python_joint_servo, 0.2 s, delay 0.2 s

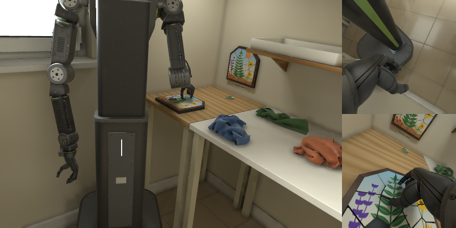R joints -32 6 12 119 -24 -71 86, 280 -384 835, 20 2 -98, 12 -99 0, 26, tips 12 13 105, 12 66 105, 6 38 53, -9 35 47, -18 35 43. L joints -7 15 -104 26 -21 -12 35, -64 266 530, -8 60 -80, 6 80 60, 40, tips 13 -13 104, 18 -66 105, 3 -66 106, -10 -66 102, -23 -68 92. Torso joints 854. Base. Camera -1234 24 1335, 91 -19 -37, -18 -98 8
right.servo_j([-0.554, 0.104, 0.214, 2.076, -0.414, -1.234, 1.500])
right.gripper.move(0.026)
right.move_thumb(0.012, 0.013, 0.105)
right.move_index(0.012, 0.066, 0.105)
right.move_middle(0.006, 0.038, 0.053)
right.move_ring(-0.009, 0.035, 0.047)
right.move_little(-0.018, 0.035, 0.043)
left.servo_j([-0.117, 0.259, -1.820, 0.450, -0.375, -0.213, 0.609])
left.gripper.move(0.040)
left.move_thumb(0.013, -0.013, 0.104)
left.move_index(0.018, -0.066, 0.105)
left.move_middle(0.003, -0.066, 0.106)
left.move_ring(-0.010, -0.066, 0.102)
left.move_little(-0.023, -0.068, 0.092)
torso.move(0.854)
base.move(0.000, 0.000, 0.000)

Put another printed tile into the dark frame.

right.servo_j([-0.554, 0.103, 0.214, 2.075, -0.414, -1.233, 1.500])
right.gripper.move(0.028)
right.move_thumb(0.013, 0.012, 0.105)
right.move_index(0.013, 0.067, 0.105)
right.move_ring(-0.008, 0.035, 0.047)
left.move_little(-0.023, -0.067, 0.092)
